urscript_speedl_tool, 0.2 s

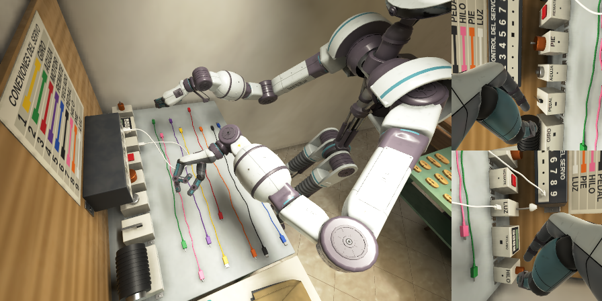R -230 689 853, -64 65 41, -57 -5 -82, 12, tips 22 36 153, 23 81 155, 9 55 93. L -52 681 369, -18 64 -75, 98 6 -19, 11, tips 22 -36 154, 23 -81 155, 9 -54 93. Base. Camera 869, 11 76 64, 99 -14 0

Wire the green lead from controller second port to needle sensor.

speedl(in_tool([0.008, -0.020, 0.107, 0.49, -0.03, 0.38]), a=5) # right
rq_move(230) # right
set_thumb([0.000, 0.000, 0.000]) # right
set_index([0.000, 0.000, 0.000]) # right
set_middle([0.000, 0.000, 0.000]) # right
speedl(in_tool([-0.043, 0.104, 0.191, -0.52, -0.02, -0.43]), a=5) # left
rq_move(232) # left
set_thumb([0.000, 0.000, 0.000]) # left
set_index([0.000, 0.000, 0.000]) # left
set_middle([0.000, 0.000, 0.000]) # left
set_base([0.000, 0.000, 0.00])
